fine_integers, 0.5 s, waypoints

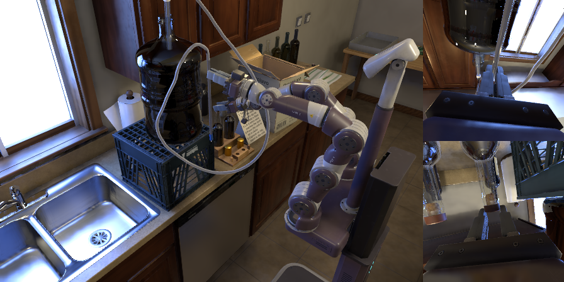R 684 -33 1200, 91 22 -35, -24 97 0, 27. L 449 269 1540, 97 19 17, -19 98 -1, 9. Base. Camera -273 1071 2012, 55 -61 -57, -74 -67 -1
68359,-3258,119975,-2335,19178,1606,2719,44859,26902,154024,-1432,13961,1533,873,0,0,0

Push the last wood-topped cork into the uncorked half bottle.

68363,-3234,120462,-2349,19169,1618,115,44831,26827,154061,-1419,13956,1537,0,-15,-24,0
